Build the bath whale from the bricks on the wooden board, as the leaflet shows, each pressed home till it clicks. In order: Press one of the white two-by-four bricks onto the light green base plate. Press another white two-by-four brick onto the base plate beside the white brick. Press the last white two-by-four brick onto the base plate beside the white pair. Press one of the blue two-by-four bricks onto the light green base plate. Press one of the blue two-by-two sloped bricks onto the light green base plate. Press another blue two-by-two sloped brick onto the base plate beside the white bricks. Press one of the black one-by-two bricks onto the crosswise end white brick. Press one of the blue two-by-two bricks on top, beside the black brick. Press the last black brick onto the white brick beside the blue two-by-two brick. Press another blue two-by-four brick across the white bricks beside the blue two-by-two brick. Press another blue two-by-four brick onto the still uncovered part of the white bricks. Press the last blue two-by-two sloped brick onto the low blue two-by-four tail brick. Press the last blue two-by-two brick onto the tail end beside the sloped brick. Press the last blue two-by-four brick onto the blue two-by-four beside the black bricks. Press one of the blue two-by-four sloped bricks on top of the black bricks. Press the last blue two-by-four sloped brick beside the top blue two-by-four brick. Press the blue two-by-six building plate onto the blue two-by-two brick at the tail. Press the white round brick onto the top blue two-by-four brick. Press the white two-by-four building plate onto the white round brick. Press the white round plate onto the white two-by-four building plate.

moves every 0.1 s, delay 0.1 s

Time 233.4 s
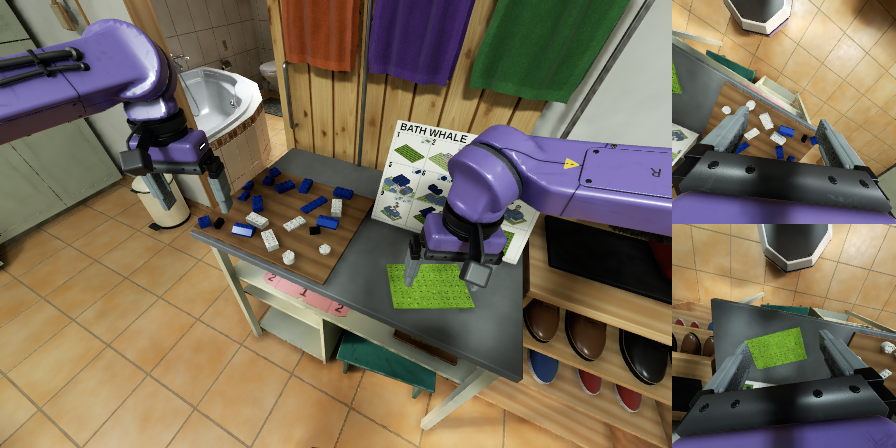C545 R540601310500600500400500508094e604535257 L437583337500600500400500508094e388537269

hold
R500497500 L500497500
R500490500e500491500 L500490500e500491500
R500481500e500482500 L500481500e500481500
R500473500e500473500 L500473500e500473500
R500471499e500471500 L500471499e500471500
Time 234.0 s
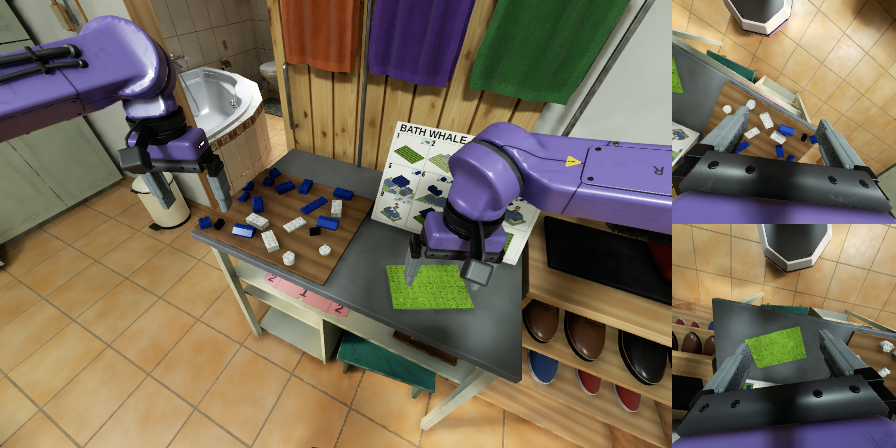C545 R540601310500600500400500508094e604533257 L437582337500600500400500508094e388536269

R500475499e500473501 L500475499e499474500
R500484500e500481501 L500483500e499482500
hold
R500498500
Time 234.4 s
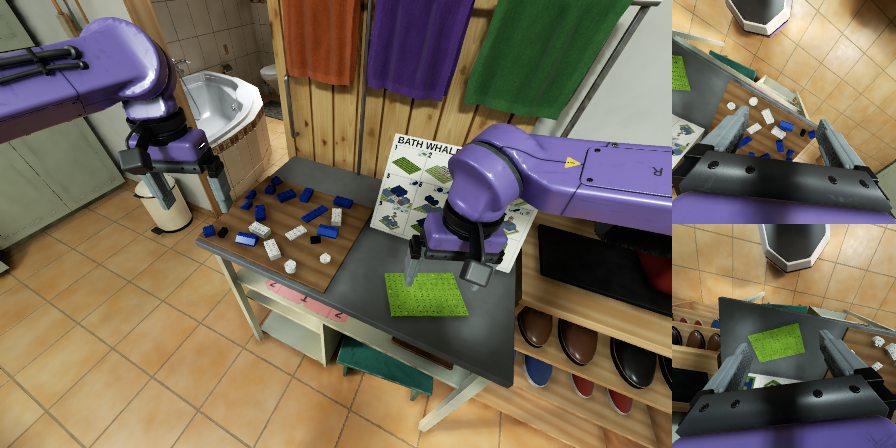C545 R540602310500600500400500508094e604534257 L437583337500600500400500508094e388537269

hold
hold
hold
R508500498500501500500 L496504495
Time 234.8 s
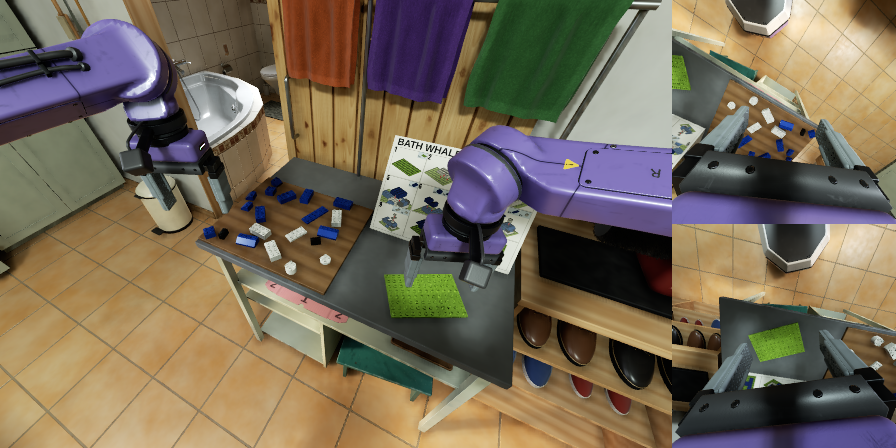C545 R540602310500600500400500508094e604534257 L437583337500600500400500508094e388537269

R517502495500503500500 L492510490500501500500
R531504491500507500500 L485519482500502500500
R543505488500510500500 L480526476500503500500
R552506484500514500500e537528466 L475532470500504500500e464537480
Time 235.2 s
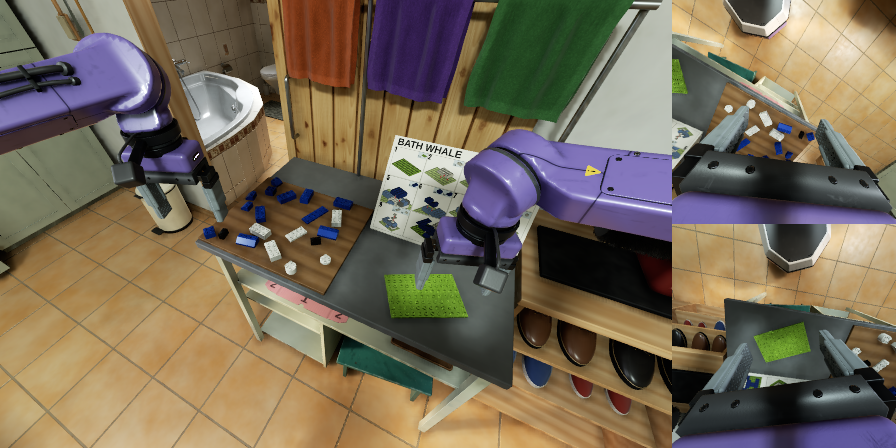C545 R548603307500600500401500514094e610537251 L433588332500600500401500510094e382541265

R558507483500516500500e542543464 L472536466499505500500e460553479
R561508482500519499500e543557464 L470539464499506500500e460563477
R563508482500520499500e540568464 L469540465499506500500e465567474
R564508482499520499500e533572464 L471537467500505500500e472565472
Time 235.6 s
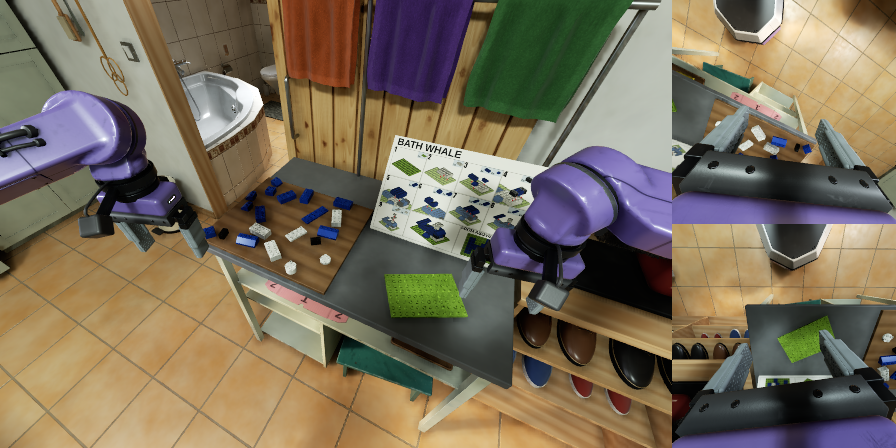C545 R565604303499600501405499530094e621548242 L424598323500600500401500515094e372554260

R563508481499520499500e525574465 L473534469500504500500
R561508482499518499500 L478527474500503501500
R556508483499516499500 L483521480
R546507487499511499500 L490512489499502501500
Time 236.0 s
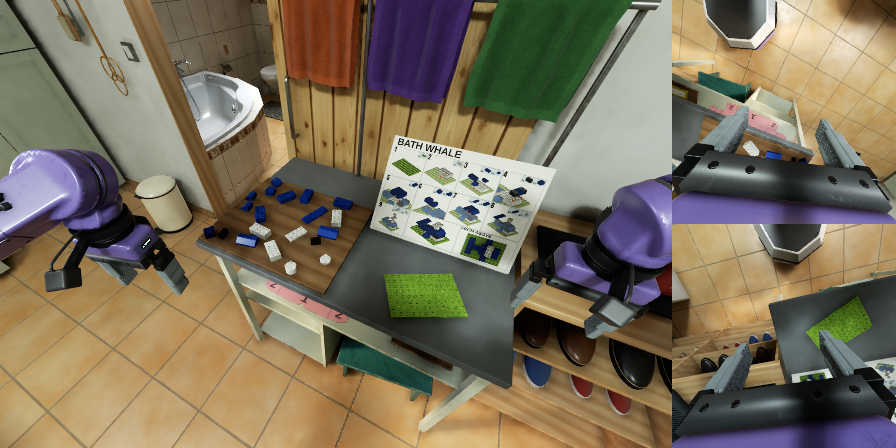C545 R585607297499600501413499550094e630572231 L416609313501600501402501520094e364574251

R535505490499508499500 L495506495
R521503494 L498502499
hold
hold
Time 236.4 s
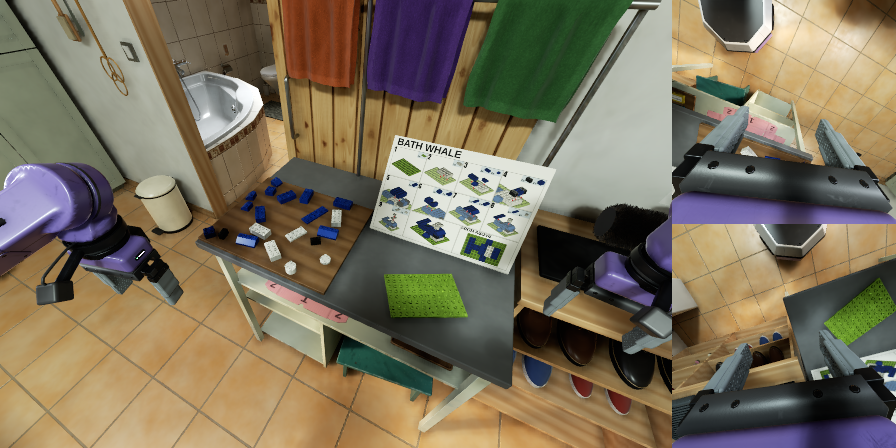C545 R595609293499600500418499557094e630584224 L414611311500600500402500521094e363580248

hold
hold
hold
B500500503
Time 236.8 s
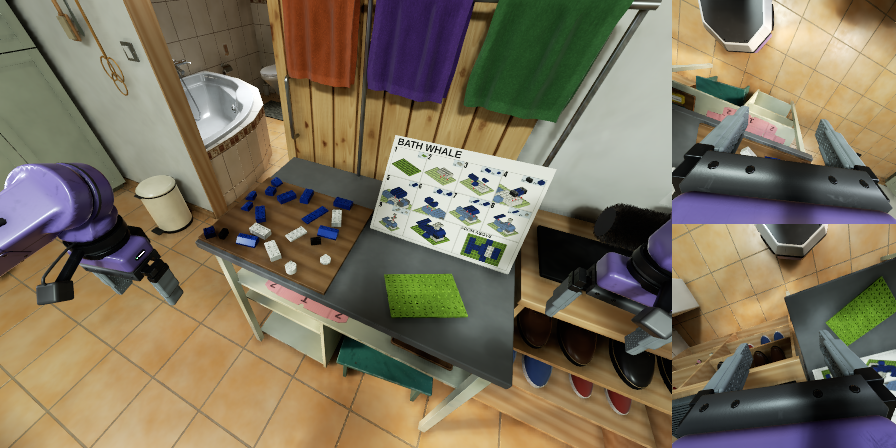C545 R596609293500600500418500557094e631585223 L414611311500600500402500521094e364580249

B500500511
B500500523
L499500499 B500500537
L498500499 B500500548
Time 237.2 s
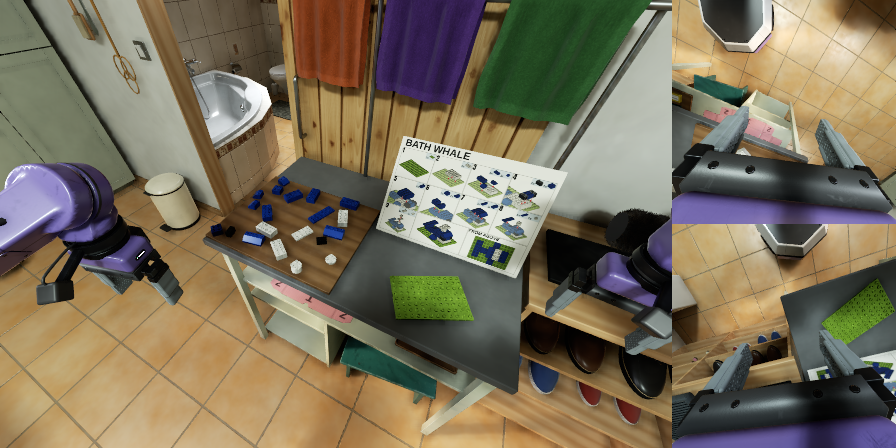C545 R596609293500600500418500557094e630585222 L414611311500600500402500521094e364580250

R499500501 B500500559
L499500499500499500500 B500500567
R499500501 B500500574
L499500499 B500500579
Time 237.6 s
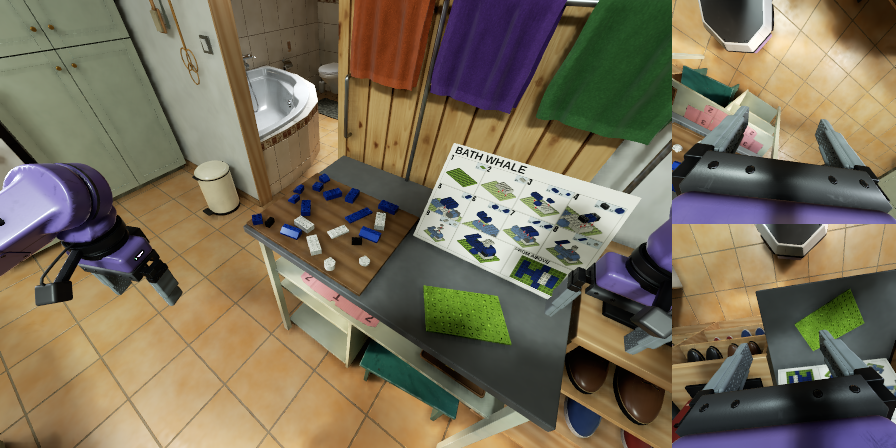C545 R596609293500600500418500557094e631585220 L414611311500600500402500521094e364580252

B500500582
B500500584
B500500583
B500500580
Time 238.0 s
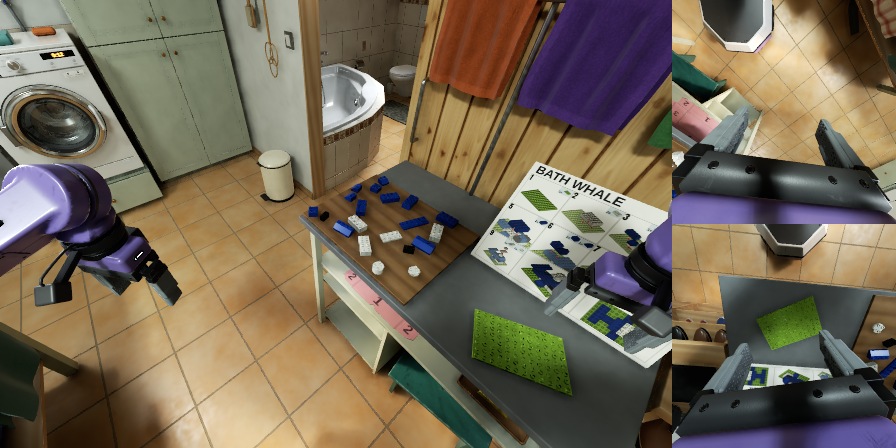C545 R596609293500600500418500557094e631584224 L414611311500600500402500520094e364581248

B500500575
B500500568
B500500560
L501500500 B500500549
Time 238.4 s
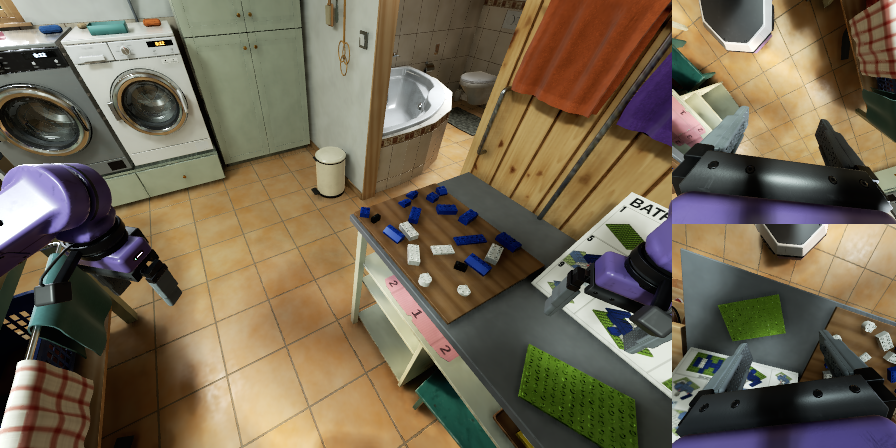C545 R596609293500600500418500557094e631584224 L414611311500600500402500520094e364581248

R501500499 B500500538
L501500501 B500500525
B500500513
R501500499 L502499501500501500500 B505500504
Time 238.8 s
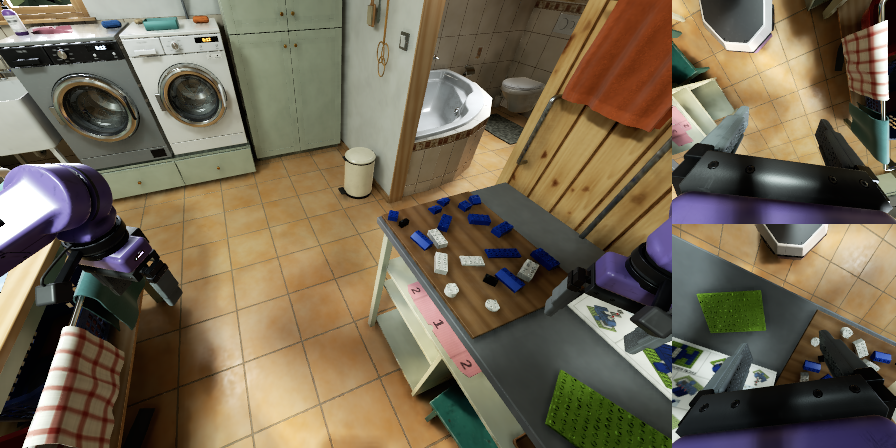C545 R596609293500600500418500557094e631584223 L414611311500600500402500520094e364580249

R501500499 B516500500
L501500502 B532500499
B546500499
B556500500
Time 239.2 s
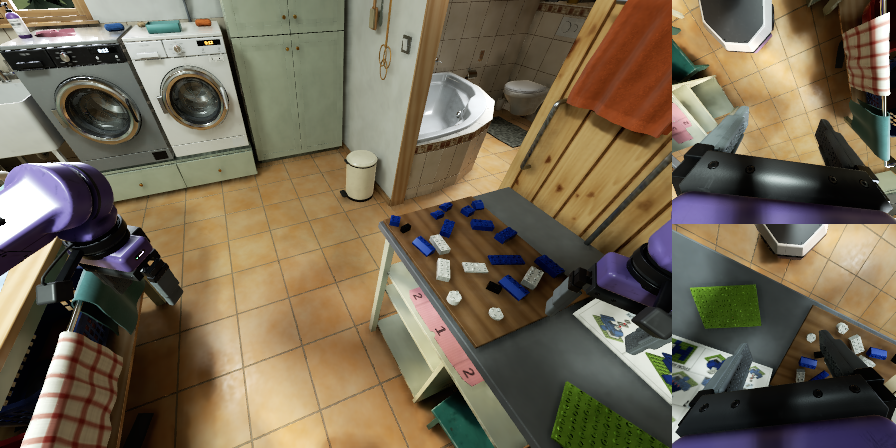C545 R596608294500600500418500557094e630585223 L414611312500600501402500521094e363580248

B562500500
B564500500
B562500500
B555500501
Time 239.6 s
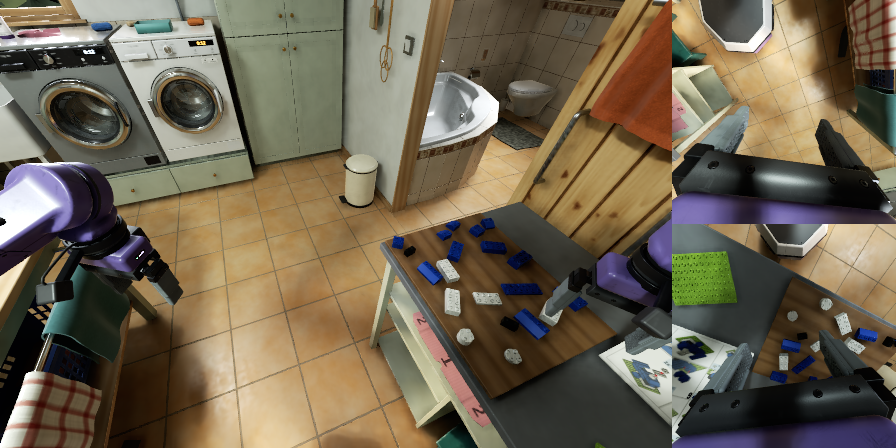C545 R596609293500600500418500557094e630585220 L414611311500600500402500521094e363580245

B545500501
B532500500
B517500500
B505500497
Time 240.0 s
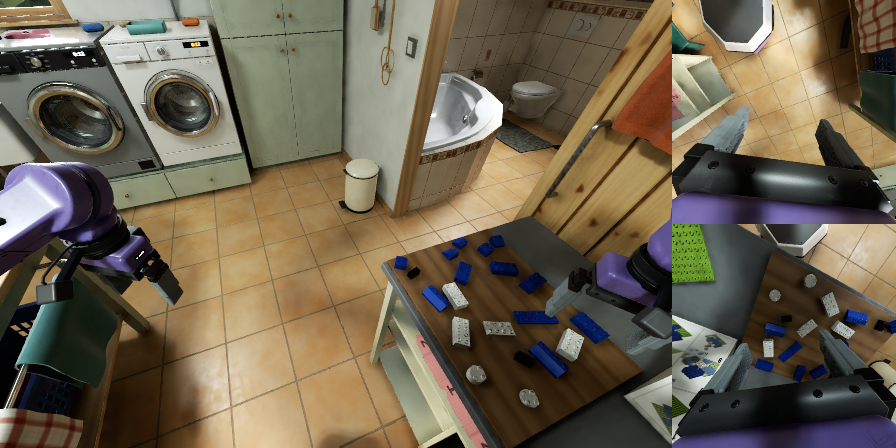C546 R596609293500600499418501557094e630585221 L414612311500600499402500521094e363580246

B499500492
B499500483
B500500474
R501501502 L501501503 B500500466
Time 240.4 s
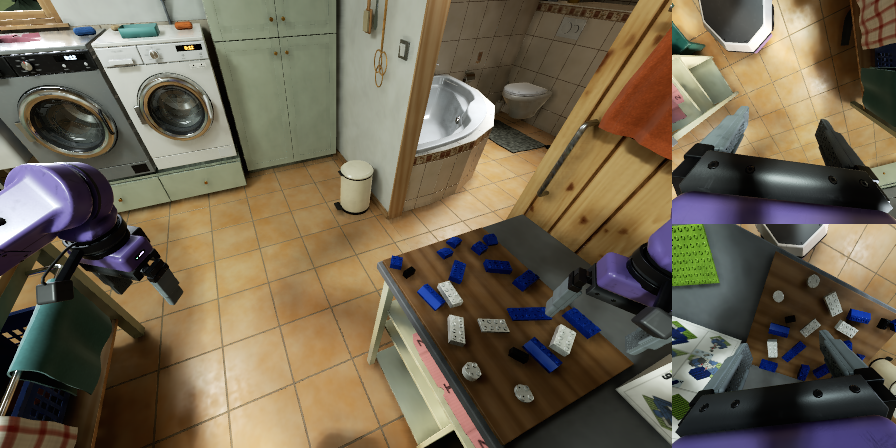C545 R596609293500600500418500557094e631585226 L414611312500600500402500521094e364580248

B500500458
R501500498 B500500451
L501499498 B500500444
R501500499 B500500438
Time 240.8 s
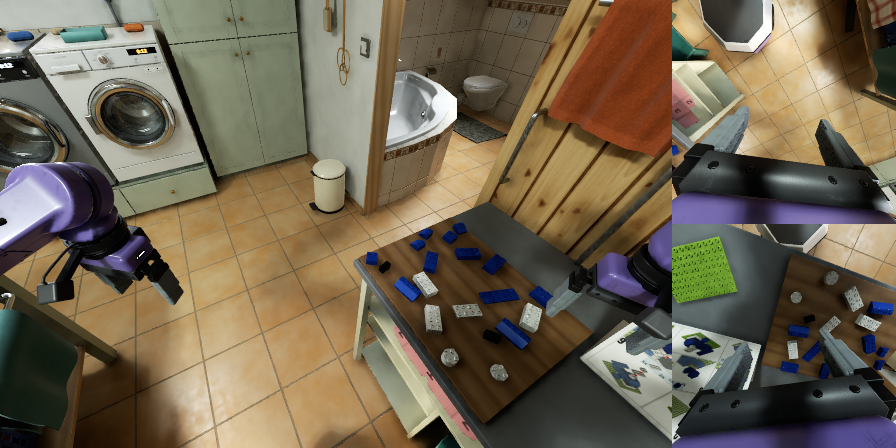C545 R596609293500600500418500557094e630585226 L414611312500600500402500521094e363580246

L501500501 B500500433
R501500500 B500500427
B500500423
B500500418
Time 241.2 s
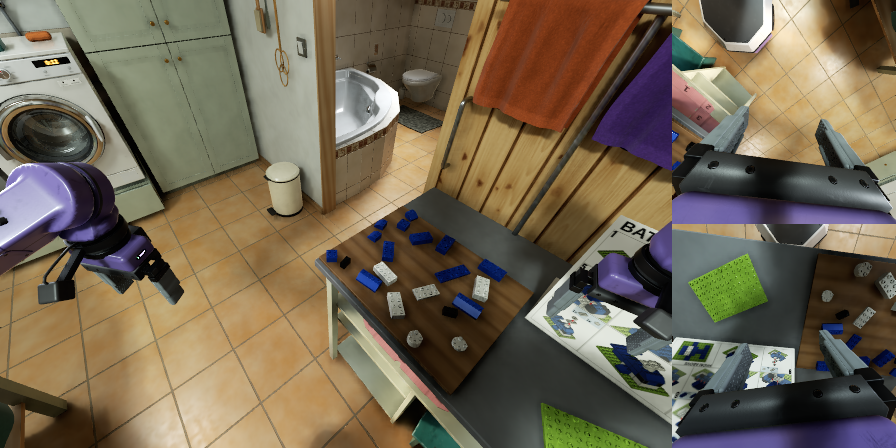C545 R596609293500600500418500557094e630585227 L414611312500600500402500521094e363579245

B500500416
B500500413
B500500411
L501500500 B500500410
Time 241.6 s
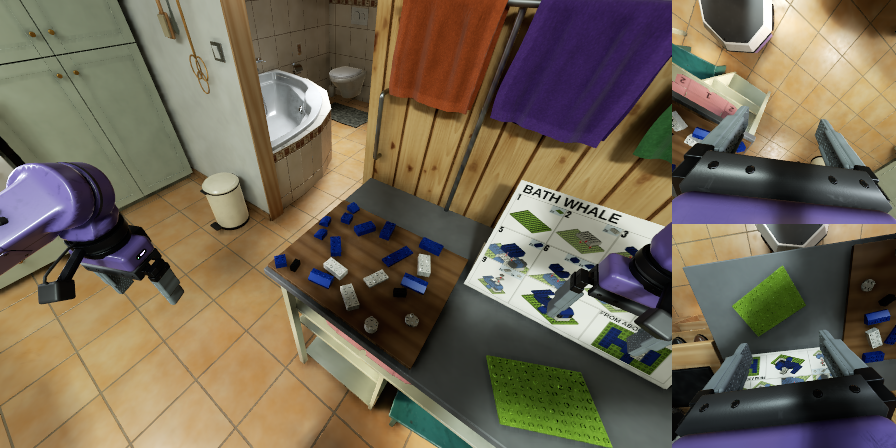C545 R596609293500600500418500557094e631585223 L414611312500600500402500521094e364579249

B500500410
B500500411
B500500413
B500500415
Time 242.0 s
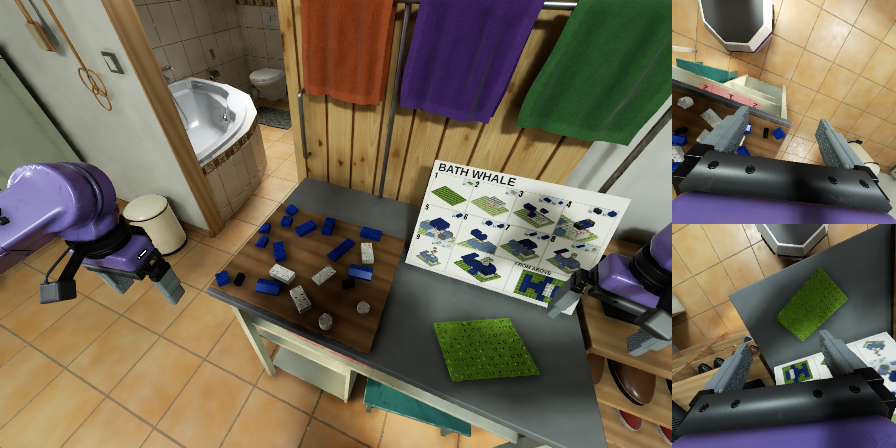C545 R596609293500600500418500557094e630585227 L414611312500600500402500521094e362579245

L499500500 B500500418
B500500422
B500500427
B500500432
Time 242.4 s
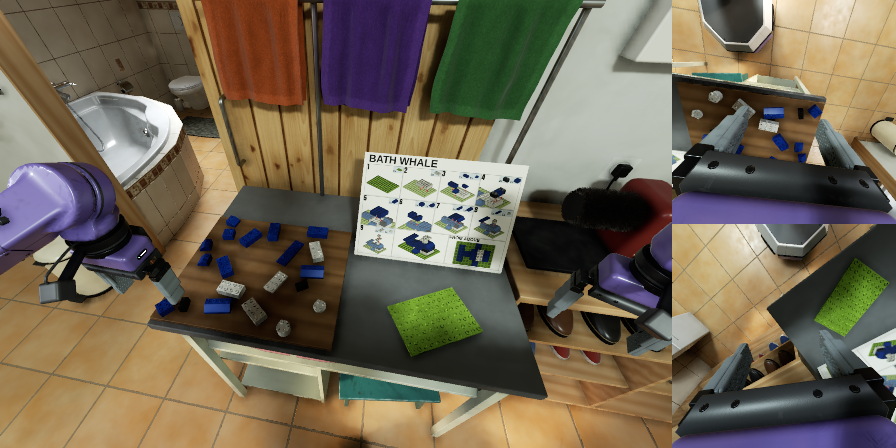C545 R596609293500600500418500557094e630585226 L414611312500600500402500521094e363579245

B500500438
B500500444
L499500499 B500500451
B500500459
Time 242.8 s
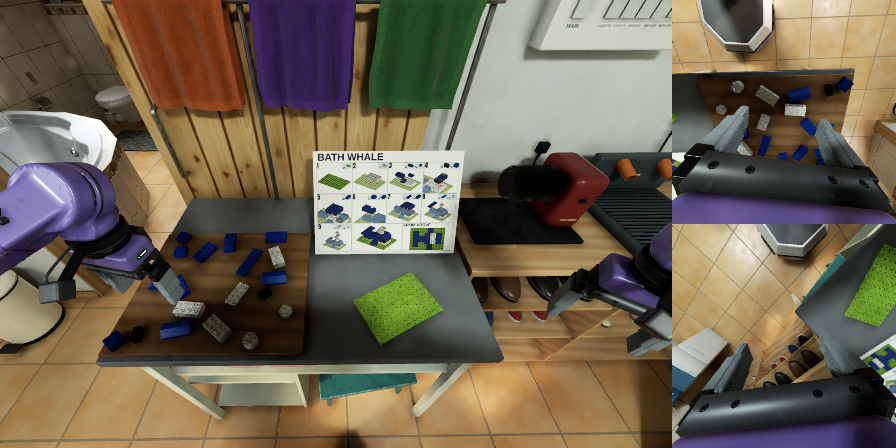C545 R596609293500600500418500557094e630585223 L414611312500600500402500521094e364579249

R499500501 B500500467
B500500474
B500500482
R499500501 L499500499 B500500491
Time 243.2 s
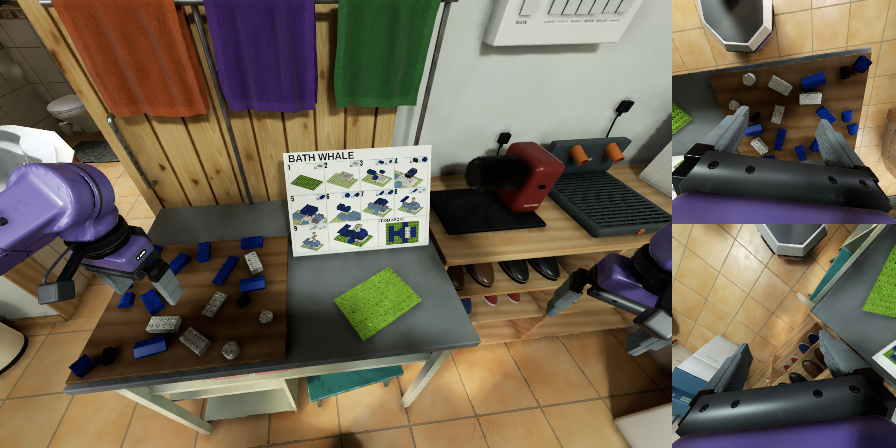C545 R596609293500600500418500557094e630585223 L414611312500600500402500521094e363580249

hold
hold
hold
hold
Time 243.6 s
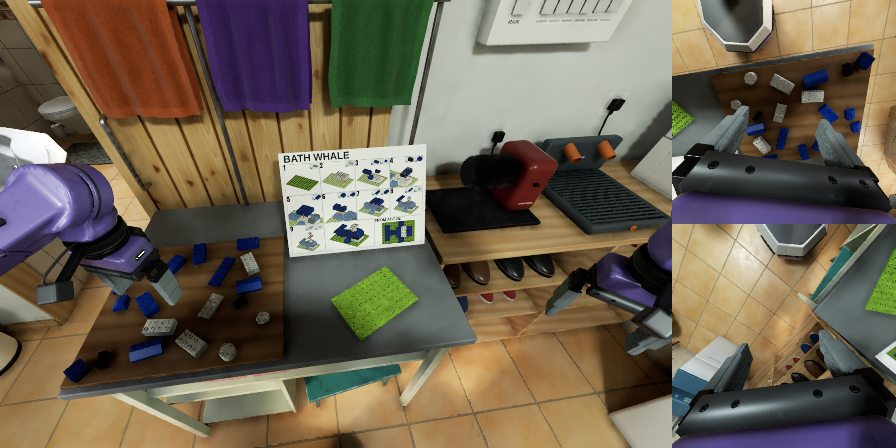C545 R596609293500600500418500557094e631585223 L414611311500600500402500521094e364580248

hold
L498494501500499500500
L496491501500498500500
L491496503500497500500
L486508504500495500483
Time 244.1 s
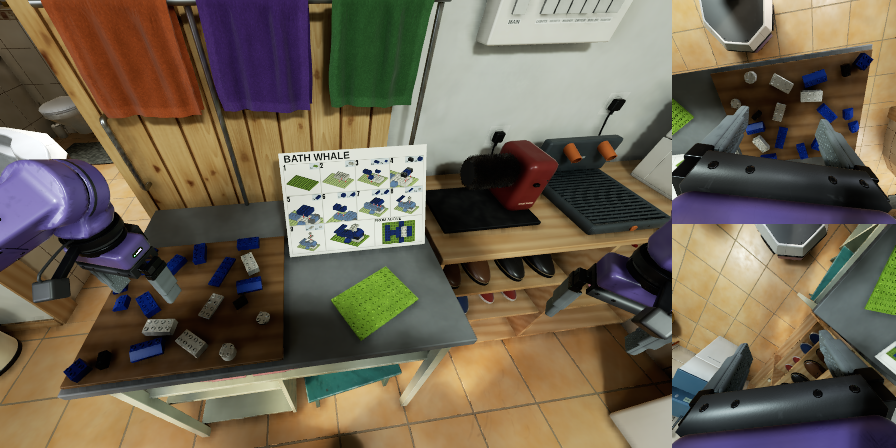C545 R596609293500600500418500557094e631585223 L413609312500600500402500520094e364580249

L481524506500493500500
L477536507500491500500
L473546508500490500500
L471551508500490500500e500524483
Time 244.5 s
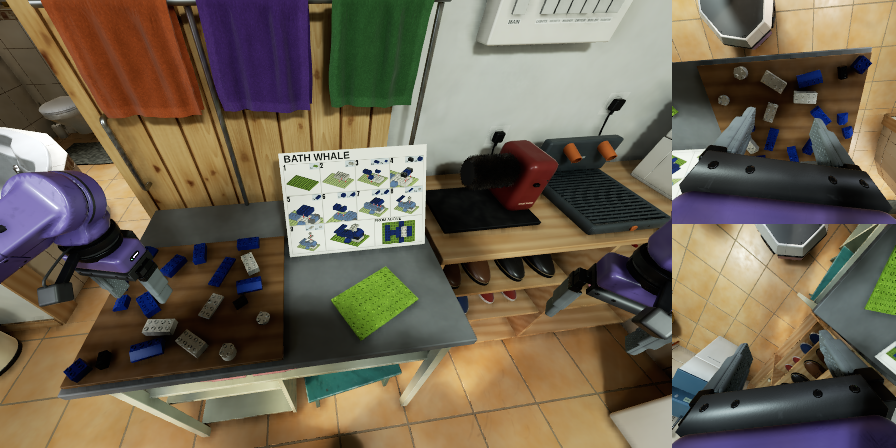C545 R596609293500600500418500557094e631585223 L407617314500600500401500512077e363584246

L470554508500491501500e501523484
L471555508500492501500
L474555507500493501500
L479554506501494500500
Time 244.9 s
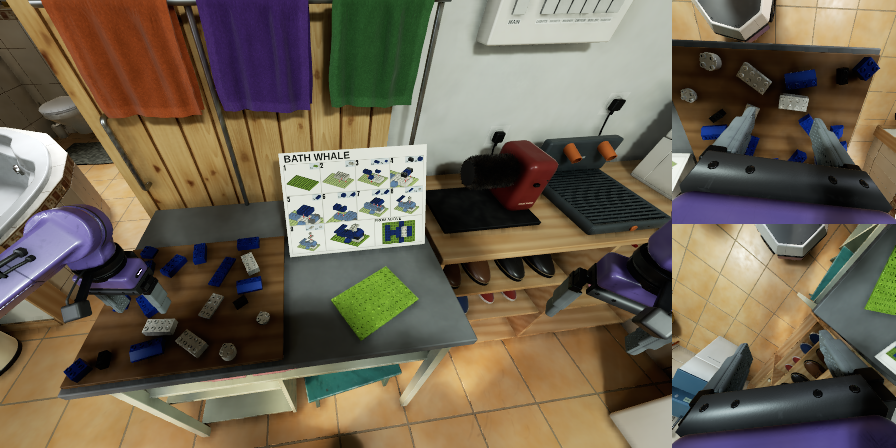C545 R596609293500600500418500557094e631585223 L397637317500600499400500501077e364593241

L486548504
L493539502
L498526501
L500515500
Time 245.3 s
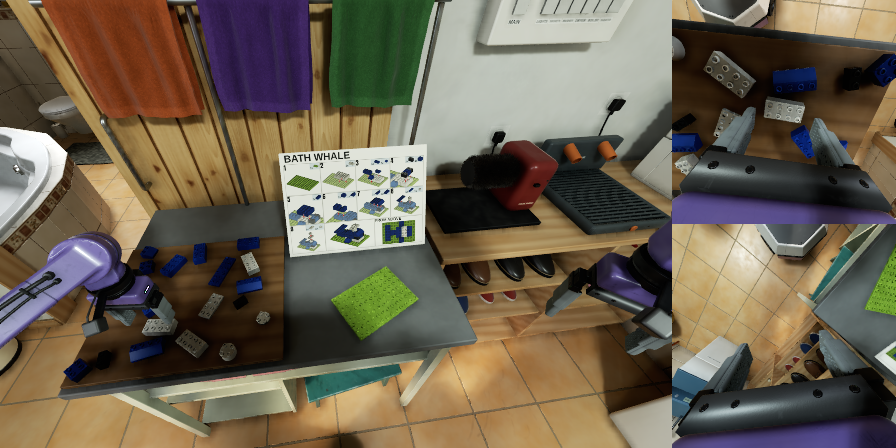C545 R596609293500600500418500557094e631585223 L393650318500600500400500498077e364596239

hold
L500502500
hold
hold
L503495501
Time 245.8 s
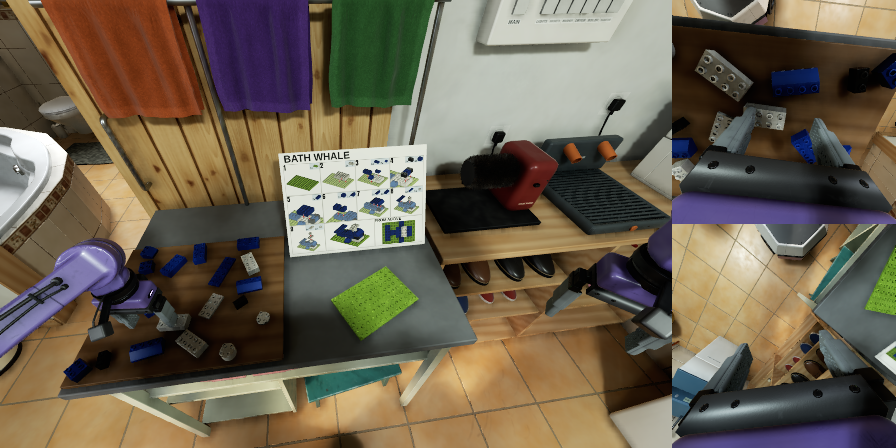C545 R596609293500600500418500557094e631585223 L393653318500600500400500498077e364597239

L506490503500499500500
L510487505500498500500
L513489506500498500497
L511499504
